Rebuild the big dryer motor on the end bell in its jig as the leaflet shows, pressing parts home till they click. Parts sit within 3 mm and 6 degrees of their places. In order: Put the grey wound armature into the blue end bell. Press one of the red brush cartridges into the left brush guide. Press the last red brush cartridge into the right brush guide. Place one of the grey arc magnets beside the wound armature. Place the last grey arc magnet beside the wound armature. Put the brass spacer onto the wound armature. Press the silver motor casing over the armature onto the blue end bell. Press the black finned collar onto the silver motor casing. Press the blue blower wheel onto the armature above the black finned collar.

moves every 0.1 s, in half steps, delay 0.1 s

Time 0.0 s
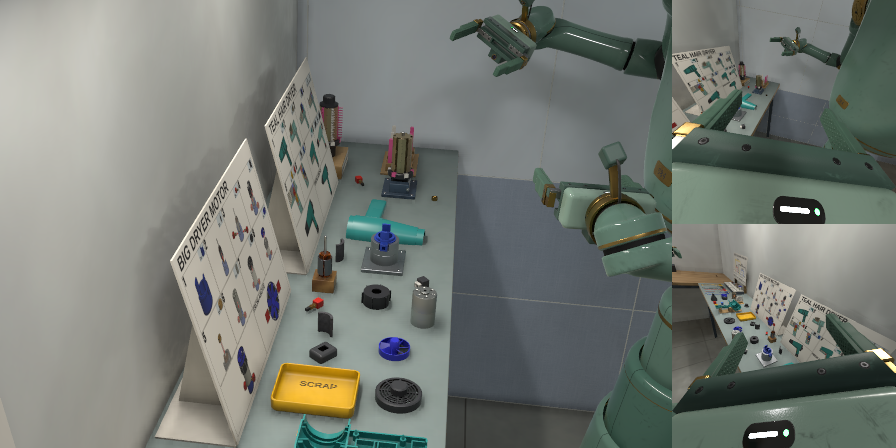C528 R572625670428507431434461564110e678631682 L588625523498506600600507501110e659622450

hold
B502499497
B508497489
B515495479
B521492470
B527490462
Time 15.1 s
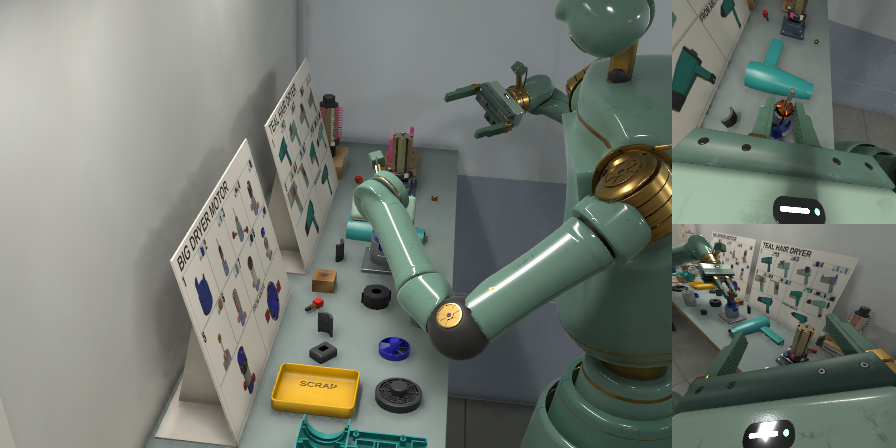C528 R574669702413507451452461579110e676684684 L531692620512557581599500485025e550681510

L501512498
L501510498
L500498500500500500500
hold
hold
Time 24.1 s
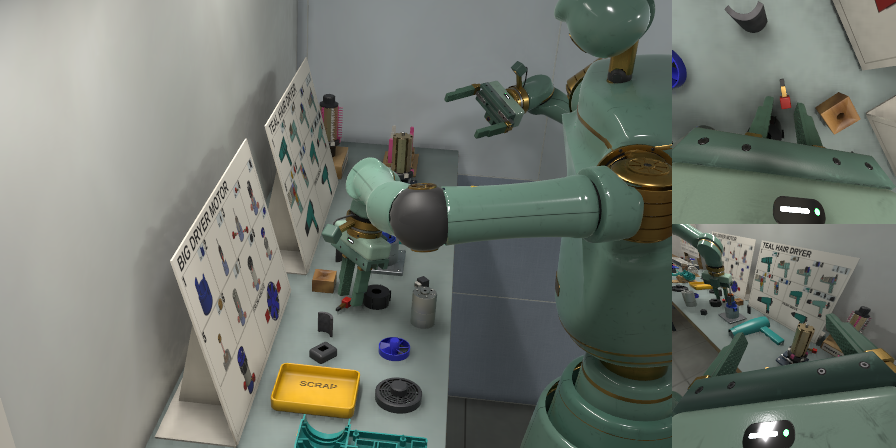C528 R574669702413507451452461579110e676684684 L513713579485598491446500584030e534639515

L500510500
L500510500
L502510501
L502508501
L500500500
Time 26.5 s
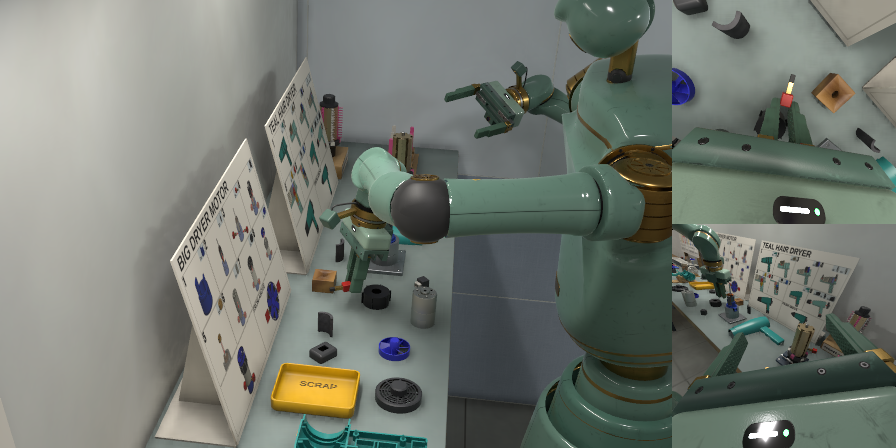C528 R574669702413507451452461579110e676684684 L514707581483598495470500595013e534635514

L506494508500538500500
L506494508500538500500
L508496508500538500500
L508496508500538500500
L508496508502538501500
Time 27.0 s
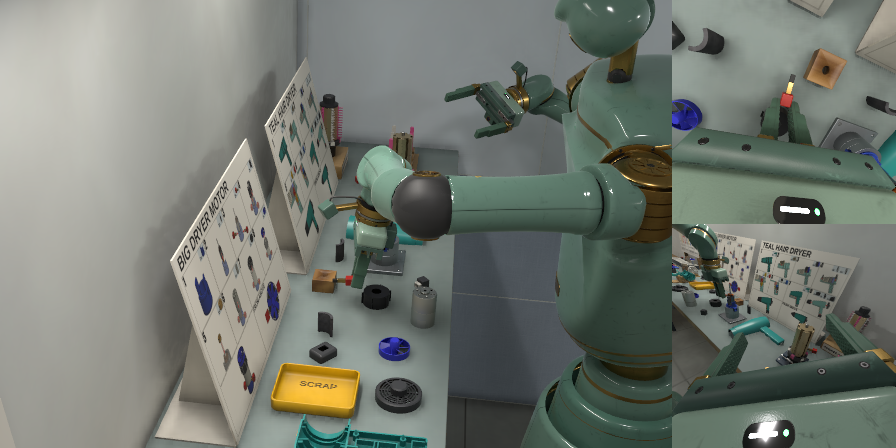C528 R574669702413507451452461579110e676684684 L516706583482598500504500600013e535633513

L508496508500538500500
L508496508500538500500
L508496510500538500500
L508494508500538500500
L508494508500540500500
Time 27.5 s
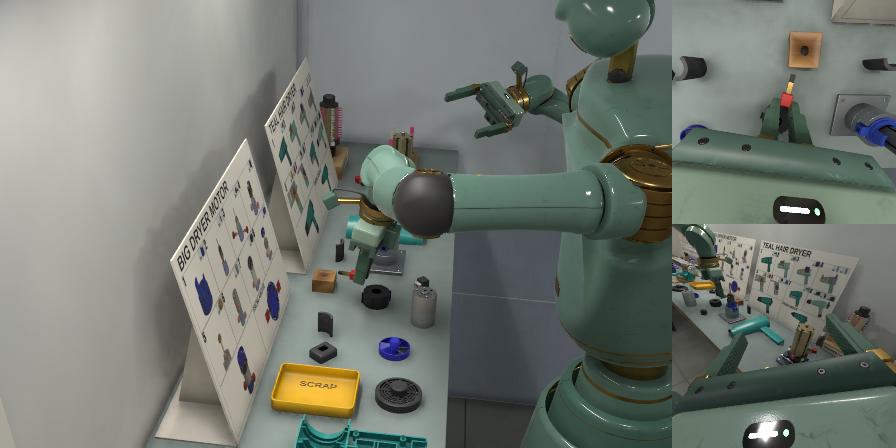C528 R574669702413507451452461579110e676684684 L518706585484598506538500593013e535632512

L508494508500540500500
L508496508500538500500
L510496509500538500500
L510496509500538500500
L510496509502538501500
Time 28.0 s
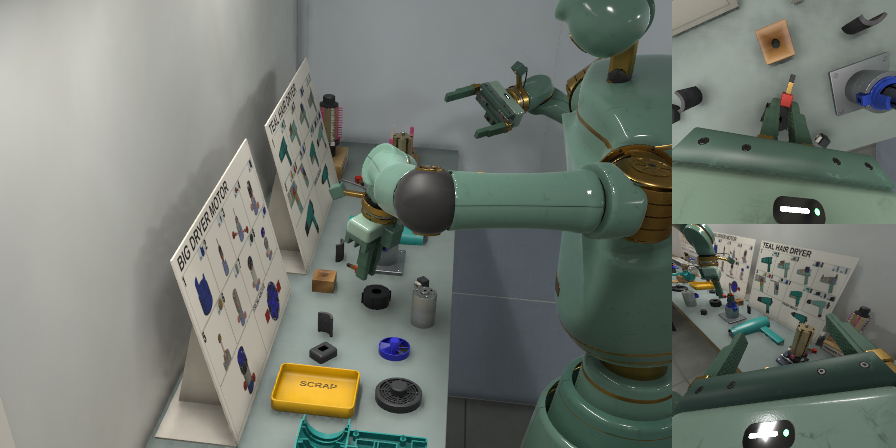C528 R574669702413507451452461579110e676684684 L520704587487598512567500574013e535630512

L508496508500538500500
L508496508500538500500
L508496508500538500500
L509496506500538500500
L509496506500538500500
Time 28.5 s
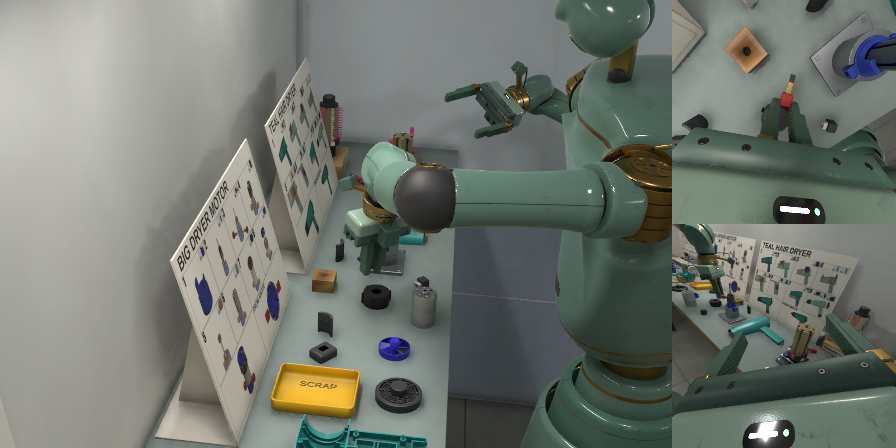C528 R574669702413507451452461579110e676684684 L522704590491598516589500546013e535629512

L509496506500538500500
L509498506500538500500
L507498506500538500500
L507498506500538500500
L507498506500538500500
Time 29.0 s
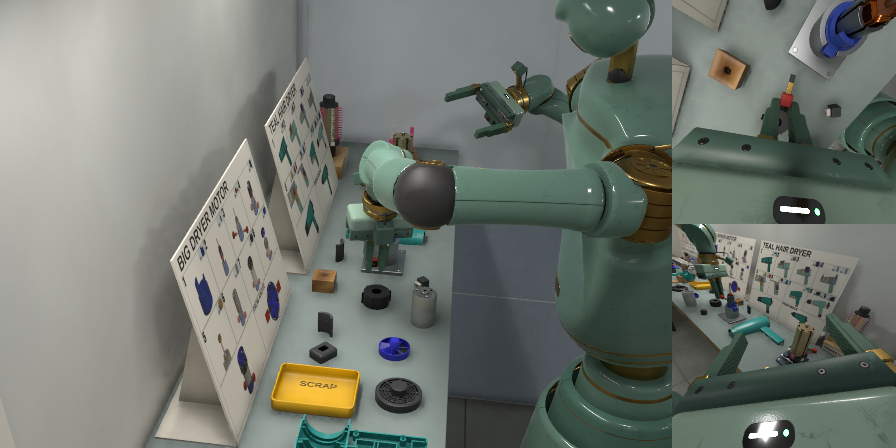C528 R574669702413507451452461579110e676684684 L524703591497598517599500513013e535629513

L507498506500536500500
L508498508500530500500
L510498515500524500500
L512504526500514500500
L510510532
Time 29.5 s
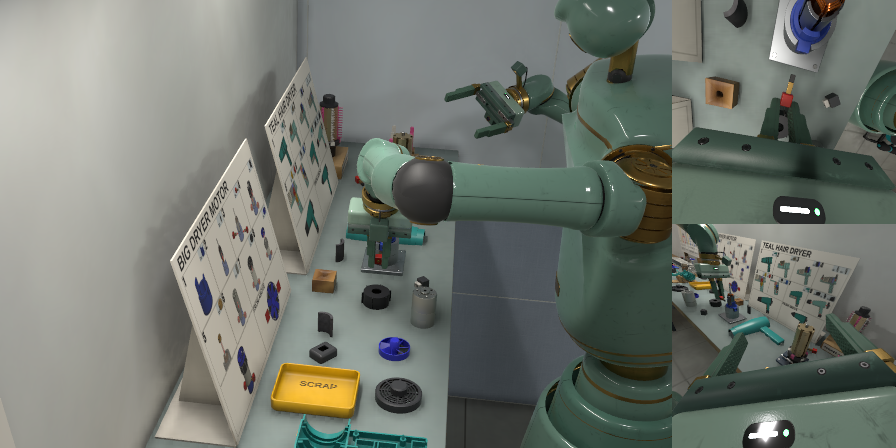C528 R574669702413507451452461579110e676684684 L526703594502598518599501486013e535628515

L508510525
L503506513
hold
hold
hold
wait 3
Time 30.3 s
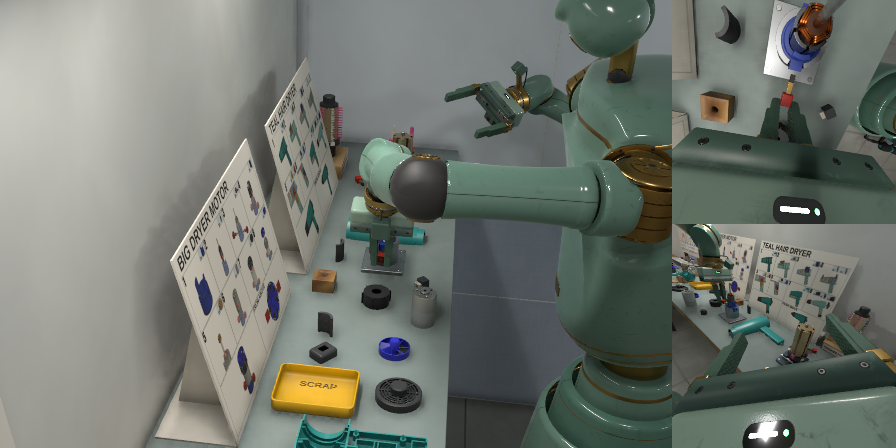C528 R574669702413507451452461579110e676684684 L527705599502598518599500485013e534630520

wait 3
L502500501500498500500
L503498503501496498500
L503498505499496498500
L502498509
L503500511
L503500511
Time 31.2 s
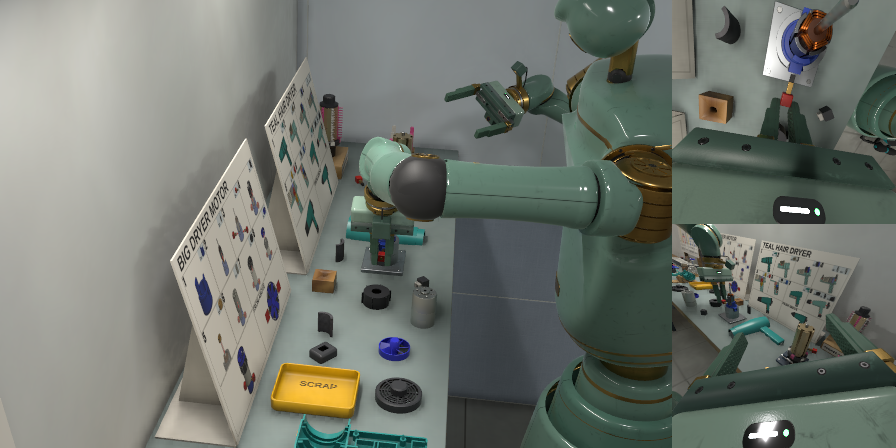C528 R574669702413507451452461579110e676684684 L528705600503599517599499488013e534630521

L503500511
L502500515502500501500
L504500518
L502500515
L503500513
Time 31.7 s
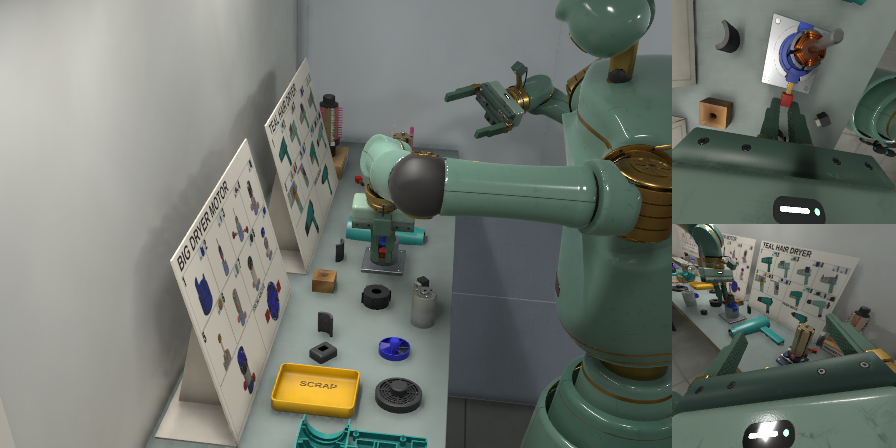C528 R574669702413507451452461579110e676684684 L528705602503598517599499488013e534630524

L503500513
L503500513
L504500516
L504500518
L504500518
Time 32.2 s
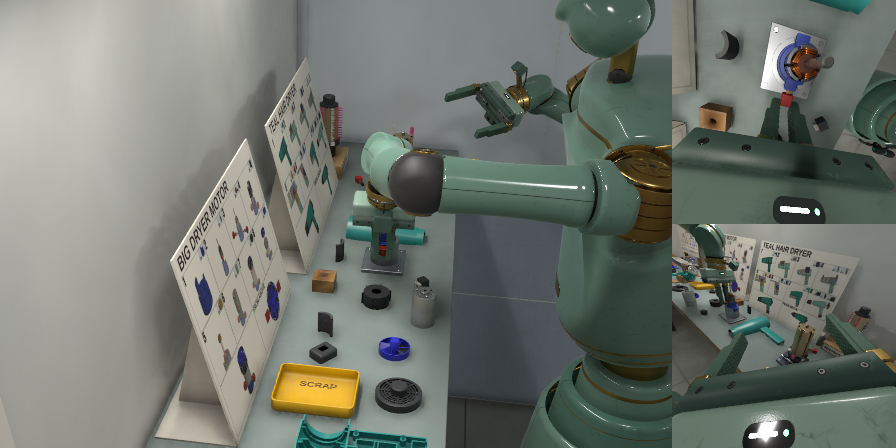C528 R574669701413507451452461579110e676684684 L528705605503598517599499488013e534630526

L502500515
hold
L500500500
L500500500502500501500
hold
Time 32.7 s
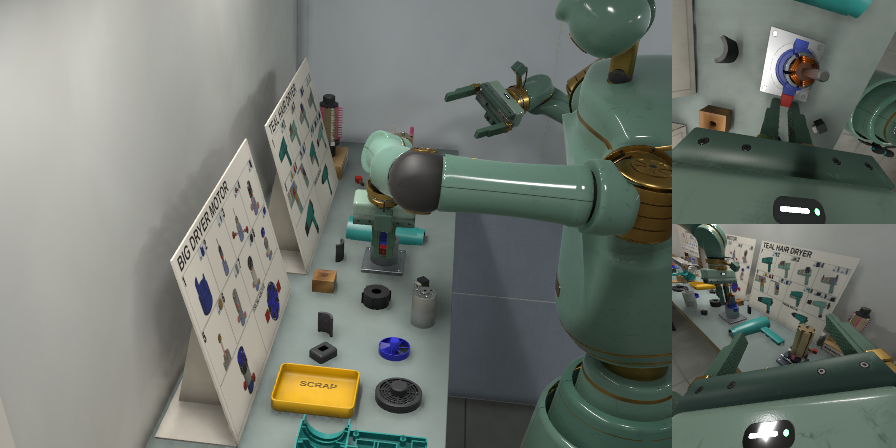C528 R574669701413507451452461579110e676684684 L529705606503599517599499488013e534630527

hold
hold
hold
L500500500
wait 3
L500498500500500500515
L500498500500500500511
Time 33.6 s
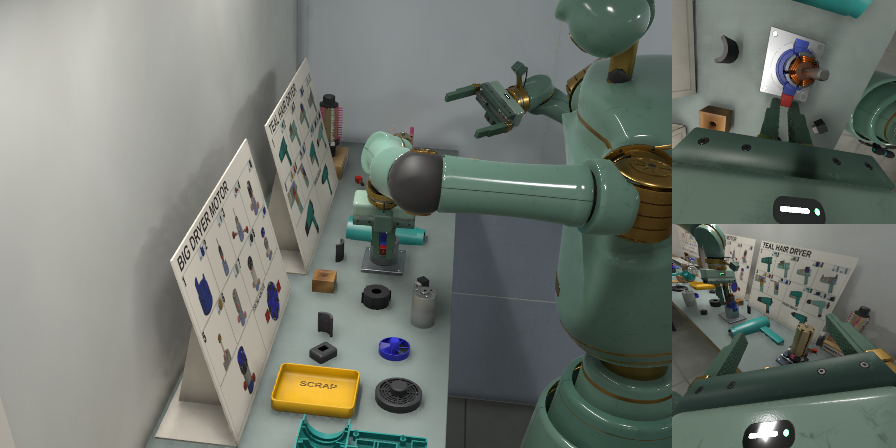C528 R574669702413507451452461579110e676684684 L529705606503598517599499488013e534630527

hold
hold
R496496499502498499462 L501490498
R484488500510492494500 L501466496
R467482502518488488460 L500442492
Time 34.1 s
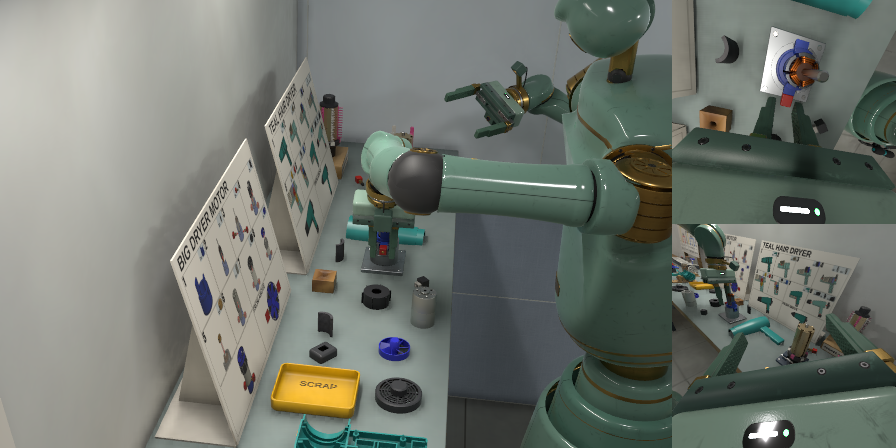C528 R573669702413507451452460578106e676684685 L529704606503598517599499488024e534630527

R447482505521484485460 L499430487
R438488507523482483464 L496436484499496502504
R451496506525482484500 L492454483501488504500
R466502503527482482500 L488472482504478507500
R472506503527482482500 L488486482505470512500
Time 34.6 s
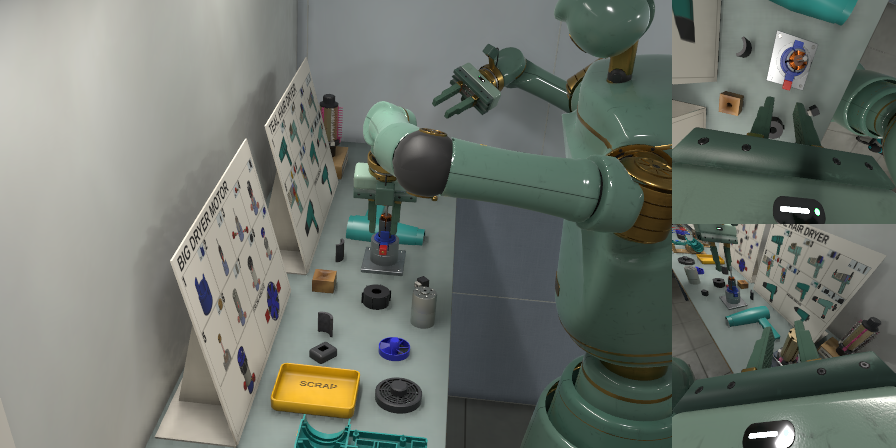C528 R561666703424528442436455562030e666672704 L528689603500598518600501492028e535621522

R470506503525482482500 L488494484505466512500
R467506506525480482500 L488496484505464514500
R465506505527480482500 L486498484505464514500
R465504507527482482500 L486500482505464514500
R463504507527482482500 L487500480505466514505
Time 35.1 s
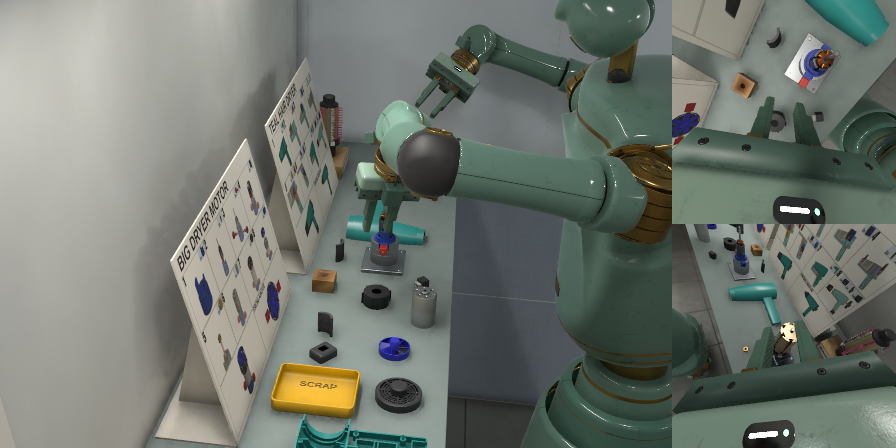C528 R553667704441553439419455538030e653655717 L524687598484597520597512522028e536619516

R461506508525480482500 L487500480507466514500
R461506508525480482500 L487500480507464514500
R460506510527482482500 L487500478505464514500
R462506511527482482500 L487500478505464514500
R464508509527480482500 L487500478505466514500
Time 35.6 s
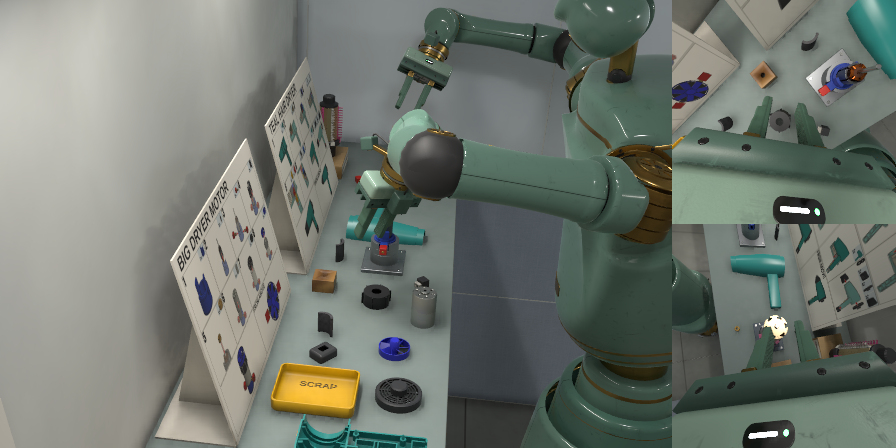C528 R542669706462575446408463513030e634635723 L520688593466593517583521552033e536618514

R466510510527480482500 L485500478505466514500
R470514511527482484500 L487500478505464514500
R473516509525482484500 L487498478505464514505
R475518510527482482500 L489498479505466514500
R470528511525482482500 L488500476505466514500
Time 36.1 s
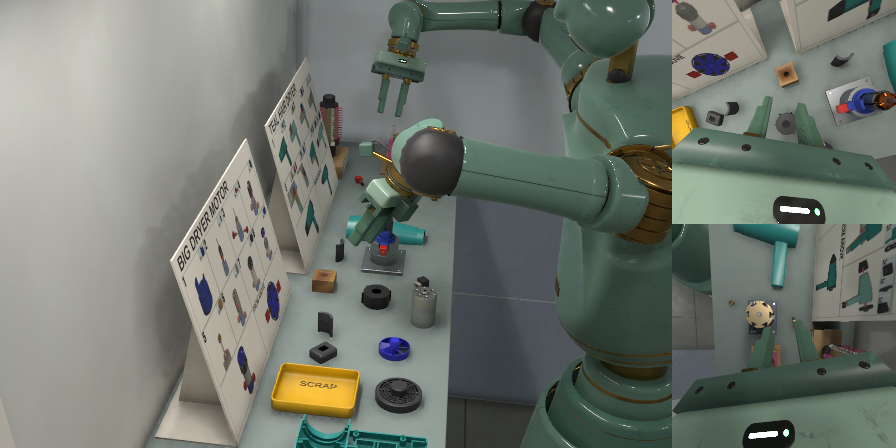C528 R534672709484590460403478489030e615620721 L516688588451587508559526576038e536617515

R460550512522484487500e419490470 L488500476505464514500
R453574513517488490500e419512470 L489498479505464514500
R462592511515490491500e427530472 L489500479505464514500
R475598508513490491500 L490500477505464514504
R482594506512492493500 L490498477505464514500e500492523
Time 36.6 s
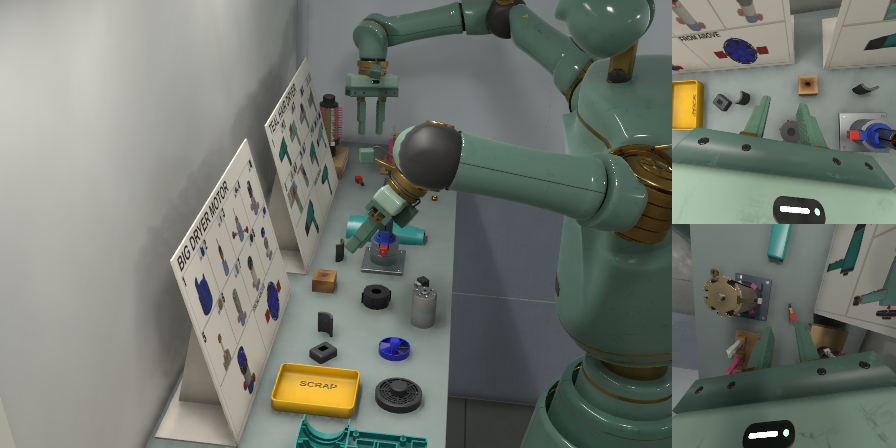C528 R524687712500597476404494474030e594618713 L513688582441580495529528592038e536617518

R486580505511494497500e457526476 L490498477505466514500e502484525
R493564504506496500500 L490498477505466514500e503482521
R497546503 L492500475505466512500e502490523
R499524502502500501500 L492500475505464514500e500496523
R500508500 L492500475505464514500e500498523
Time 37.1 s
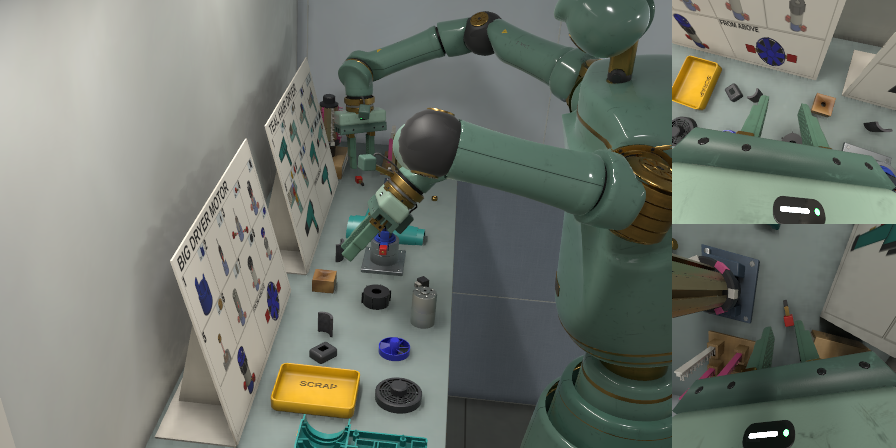C528 R520707713506598483405500468030e583626708 L510688576436574479496525597042e537614524

L492500475505464514500e503490528
L492498477505464514505e504488526
R502500501 L493498478505466514500e503492521
L493500478505466514500
L494500476505464514500
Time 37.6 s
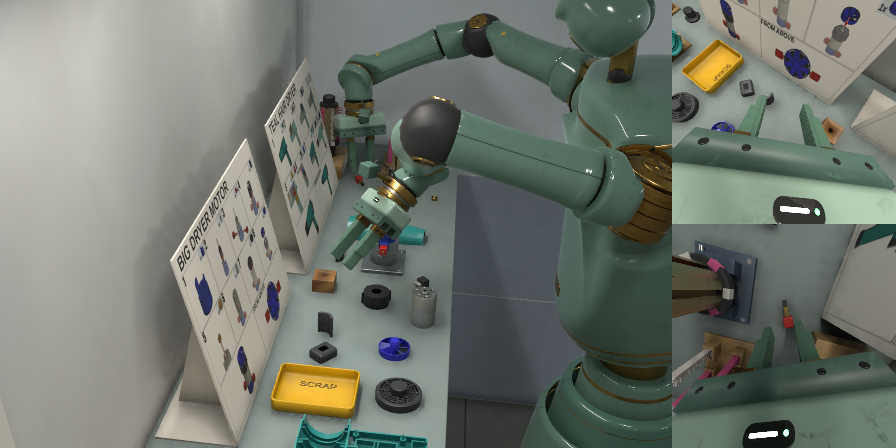C528 R520708713505598484405500468030e583627708 L507688570437567461463517591047e537613530

L496500476507464512500
L495498478507464512500
L497498481505464514500
L498500483505466514500
L498500483503470511500
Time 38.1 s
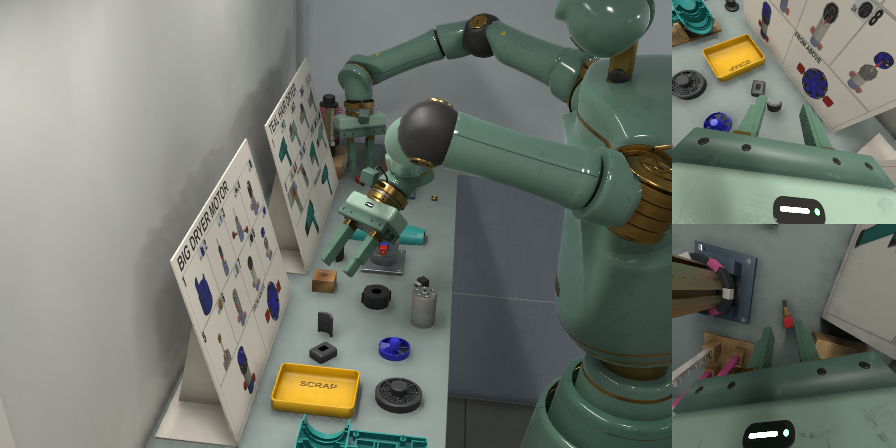C528 R520708713505598484405500468030e583627708 L506688564444563445434507575047e537615533

L495500480504476509500
L494500482502484507500
L497500489
hold
hold
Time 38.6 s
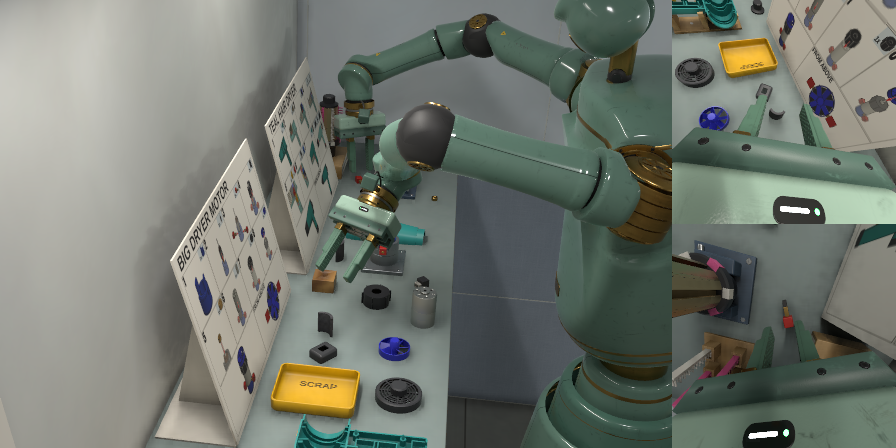C528 R520708713505598484405500468030e583627708 L505689560451560437421500561047e536616534

hold
hold
hold
R502498501
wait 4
R499504498500502500500
R497508497
R497510497500502500500
R497508497500502500500
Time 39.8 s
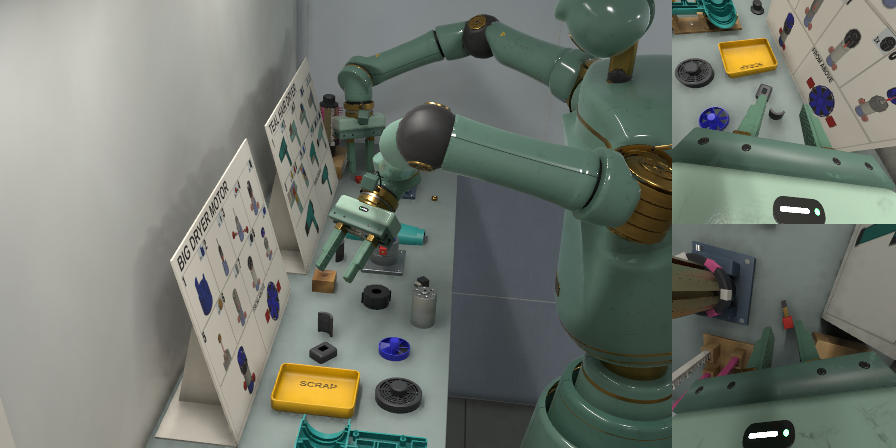C528 R520709712506598483405500469030e583627707 L505688560451560437421500562047e536616534

R497508497500504500500
R497510497
R496510499
R498510499
R500508500
